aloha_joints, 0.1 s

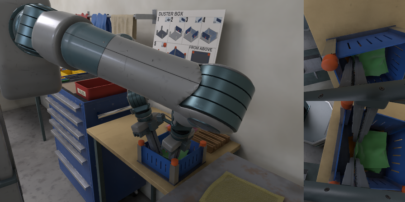R joints 66 66 -105 119 65 -44 -42, 455 -293 890, 12 32 -94, 97 16 17, 4. L joints 79 -10 -121 97 -127 56 43, 442 -218 890, 21 -26 -94, 97 16 17, 4. Torso joints 876. Base. Camera -32 -847 1428, 54 77 -36, 82 -57 1
[1.380, -0.181, -2.117, 1.692, -2.225, 0.972, 0.757, 0.03, 1.154, 1.144, -1.840, 2.070, 1.132, -0.770, -0.733, 0.03, 0.876, 0.000, 0.000, 0.000]

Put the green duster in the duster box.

[1.380, -0.182, -2.117, 1.690, -2.222, 0.972, 0.756, 0.07, 1.156, 1.146, -1.840, 2.070, 1.137, -0.770, -0.737, 0.11, 0.876, 0.000, 0.000, 0.000]
